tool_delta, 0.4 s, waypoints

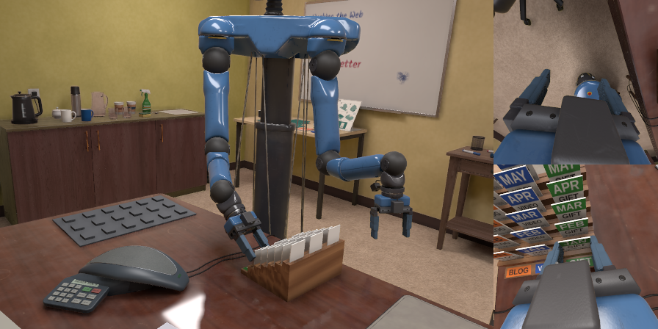R 54 532 1036, 52 61 -60, -75 0 -66, 53. L 471 511 1152, 5 99 -9, -99 4 -11, 94. Base. Camera 598, 1 25 97, 100 -3 0

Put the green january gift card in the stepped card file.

R500500500500500500515 L500500500 B500500500
